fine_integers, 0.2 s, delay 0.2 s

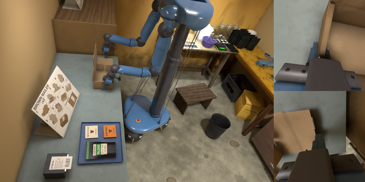R 490 -184 848, 0 -1 -100, 3 -100 1, 0. L 478 235 825, 36 1 -93, 3 -100 -1, 13. Base. Camera 418 1443 1983, -14 -71 -69, -99 4 16
48955,-18353,84799,31323,405,56,0,47776,23456,82501,-30777,-407,-5757,1311,0,0,0

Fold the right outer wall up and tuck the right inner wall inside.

48880,-14682,87201,31382,405,15,41,47838,23269,82073,-30802,-382,-6010,552,0,-23,-5
